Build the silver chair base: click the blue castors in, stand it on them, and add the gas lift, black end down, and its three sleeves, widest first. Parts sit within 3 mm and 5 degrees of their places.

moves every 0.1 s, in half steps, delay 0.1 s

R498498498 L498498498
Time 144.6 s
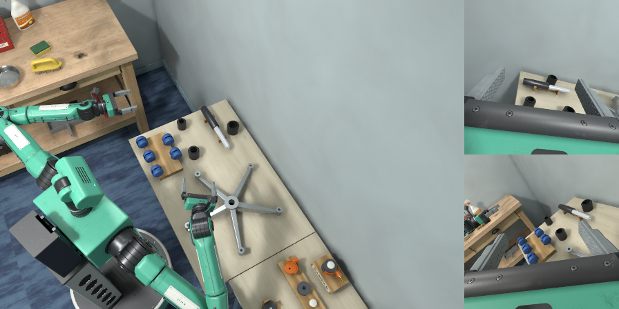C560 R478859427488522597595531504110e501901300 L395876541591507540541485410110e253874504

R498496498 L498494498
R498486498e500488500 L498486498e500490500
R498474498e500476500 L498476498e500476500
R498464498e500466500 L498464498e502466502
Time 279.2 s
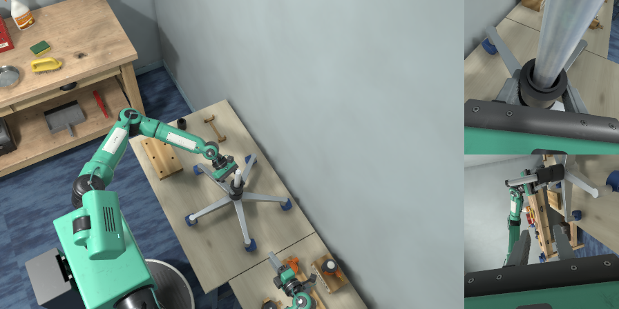C560 R548878358451526583513597477036e513888247 L521908441559557442430500429058e400854492

L498512500
L498508500
L498504500
hold
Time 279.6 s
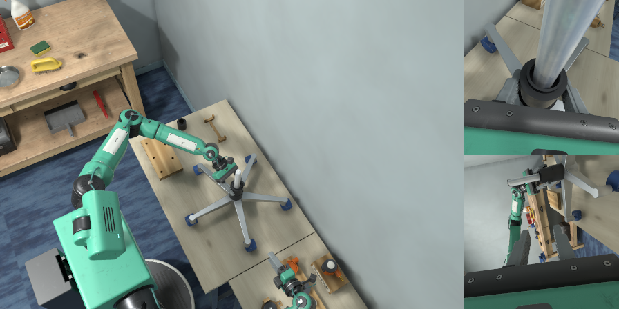C560 R548877358451526583513597477036e513888247 L521910441559557442430500429058e400856492

hold
L498498500500500500500
hold
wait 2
L498498500500500500519
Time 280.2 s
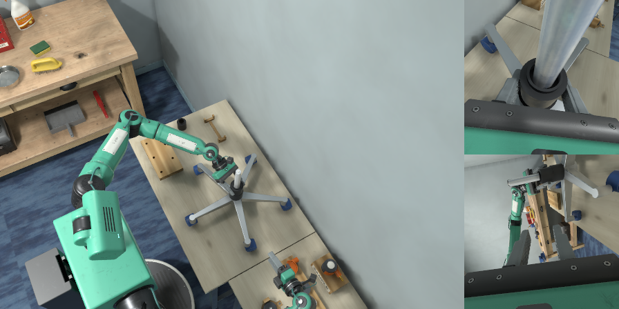C560 R548878358451526583513597477036e513888247 L521910441559556442430500429058e400856492

hold
hold
hold
hold
L490496505
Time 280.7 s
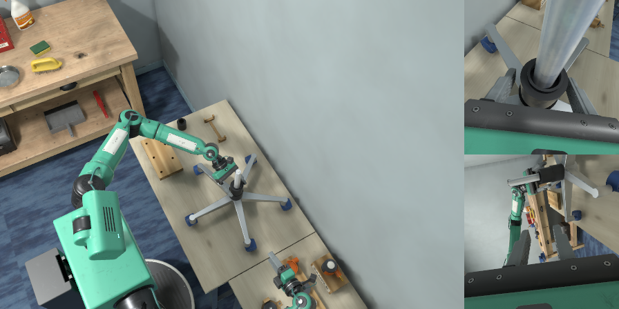C560 R548878358451526583513597477036e513888247 L521910441559556442430500429077e400856492

L479494516502500502500
L461488535
L446478552500500500495
L435476565500496500500
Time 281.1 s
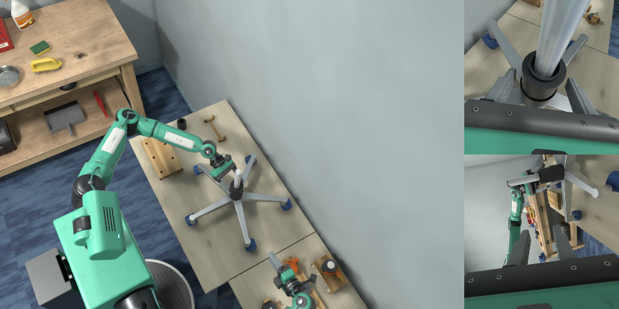C560 R549878358451526583513597478036e513888247 L517909445558557443430500429077e395854493

L432482571500492500500
L434490575500490502500
L437496579502486504500
L439504583502482504500e438476501
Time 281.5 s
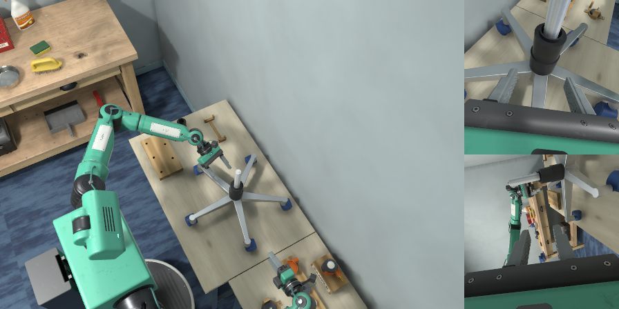C560 R548877358451526583513597477036e513888247 L502905461561558446434499425072e378851495

L439508583502480504500
L441510584502480506500
L441514582502480506500
L443516584502482504500
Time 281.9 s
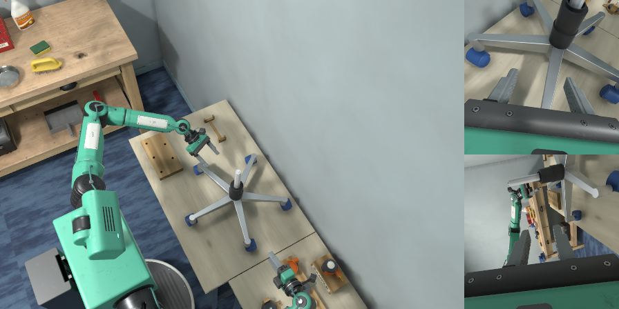C560 R548878358451526583513597477036e513888247 L489907480566561456446498416072e364846494

L443520584502482504500
L443520584502480504500
L441520582504480504500
L441520584504482504500
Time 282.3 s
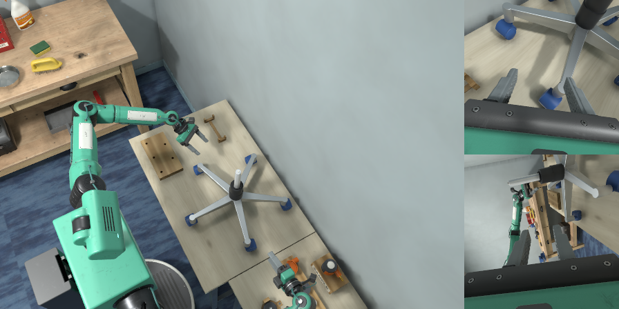C560 R548878358451526583513597477036e513888247 L477912499570563466459497409072e354844493

L443518584502482504500
L443520584502480506500
L443520582504480506500
L441522582504480504500
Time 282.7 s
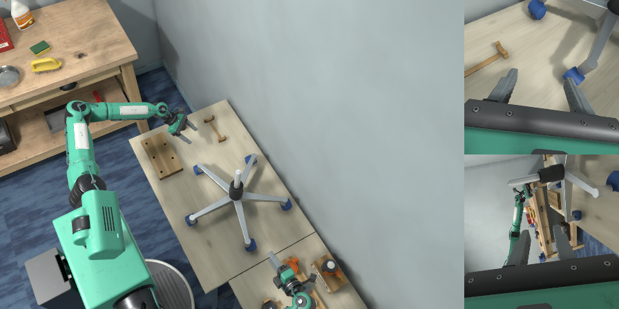C560 R548877358451526583513597477036e513888247 L464916518571567478472497404072e348842491

L441524582502480504500
L443526582502480504500e504500502
L443530580504482504500
L448532578504482504500
